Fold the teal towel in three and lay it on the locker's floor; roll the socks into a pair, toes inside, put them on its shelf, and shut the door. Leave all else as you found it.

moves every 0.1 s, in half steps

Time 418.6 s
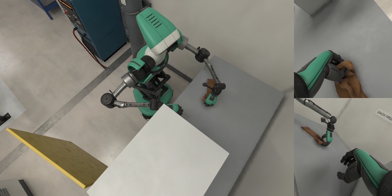C567 R542759335537593497593463495031t515523624i521570625m504570625r487571622l473572609e419734346 L615795371515593533540464584002t516455619i521439624m504436623r487435621l472433609e604748455

Lt504474486i499517494m501509498r500503500l500503500
L502502502t504476486i499519492m500509497r500503500l500503500
L502504504t504475485i500521492m500510497r500503500l500503500
Lt504474484i500522491m500511496r500504500l500504500
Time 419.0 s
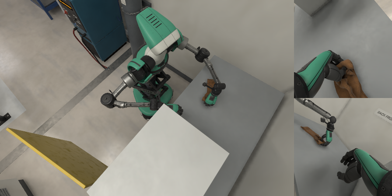C567 R542759335537593497593463495031t515523624i521570625m504570625r487571622l473572609e419734346 L615795371515593532540464584001t516454619i520438624m504437624r487438621l472437609e604749456

hold
Lt504473484i499523491r500503500
Lm501511496l500501500
Lt504472483r500502500l500501500
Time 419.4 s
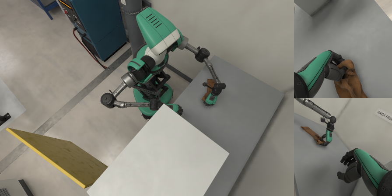C567 R542759335537593497593463495031t515523624i521570625m504570625r487571622l473572609e419734346 L615795371515593532540464584001t518454620i525439625m504438625r487442622l472440609e604749456

Li495523490m500512495r500502500l500502500
Lt503471482m500513495
Li498524490
Lt506471482
Lr500501500l500501500
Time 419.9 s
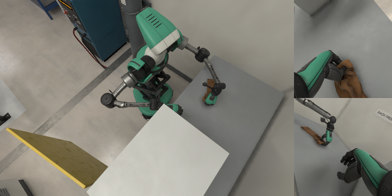C567 R542759335537593497593463495031t515523624i521570625m504570625r487571622l473572609e419734346 L615795371515593532540464584000t515454620i516439625m504440625r487443622l472442609e604749456

Lt506470482i504525490
Lr500502500
Lm501512494l500501500
Lt503469481i497526489m500513494
L500504502r500501500l500501500
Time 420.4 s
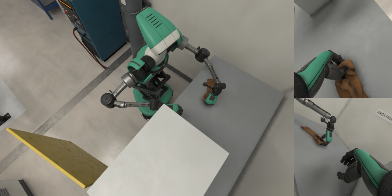C567 R542759335537593497593463495031t515523624i521570625m504570625r487571622l473572609e419734346 L615795371515593532540464584000t519454621i524439626m504439625r487445622l472443609e604749456

Ll500501500
Lt503468480i496526488m501513494r500501500
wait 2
L502502502496498500500l500501500
L502498504490498503500r500501500
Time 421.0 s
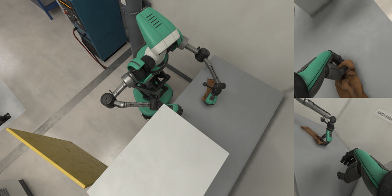C567 R542759335537593497593463495031t515523624i521570625m504570625r487571622l473572609e419734346 L615795371515594532540465585000t518454621i523439626m503440625r487446622l472444609e605749457

L505490508481496508500i497527488
L505484510473494510500
L505480512469494513500
L505478512467494515500
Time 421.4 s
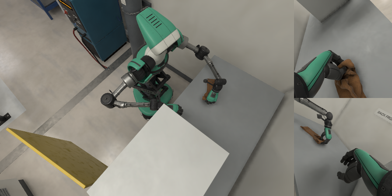C567 R542759335537593497593463495031t515523624i521570625m504570625r487571622l473572609e419734346 L616792372508598516538483591000t517453621i520438626m503441625r487446622l472445609e606752466

L505478512465494515500m501513494
L505480512463492515500
L507480515463492515500
L510480519465494515500t504468479m502513494
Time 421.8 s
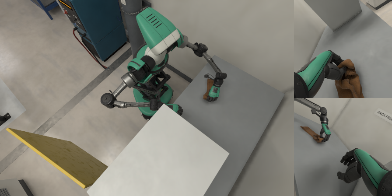C567 R542759335537593497593463495031t515523624i521570625m504570625r487571622l473572609e419734346 L617788374497600490534510593000t517453621i520438626m503441625r487446622l472445609e606758479

L516480527465496513500
L523482534465496513500t504468480e487516565
L529484540463496513500
L530484544463496513500
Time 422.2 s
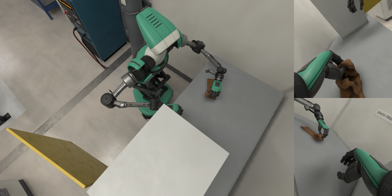C567 R542759335537593497593463495031t515523624i521570625m504570625r487571622l473572609e419734346 L621784379489593466530536589000t517452621i520437626m504440626r487446622l472445609e603761492

L530492548465496513500i499529487r500501500l500501500
L530498550465496511500t504468479m501514493
L528512554467498511500
L527524556467498511500
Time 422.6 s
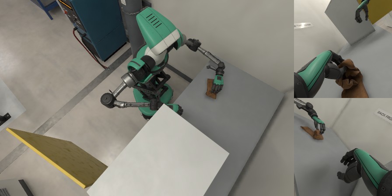C567 R542759335537593497593463495031t515523624i521570625m504570625r487571622l473572609e419734346 L627782388484581444524559577000t519452621i523437627m504440626r487447622l472446609e597767502

L522532554469500511500m501515493
L520532551471500510500
L515526539479500508500
L508520527486500505500
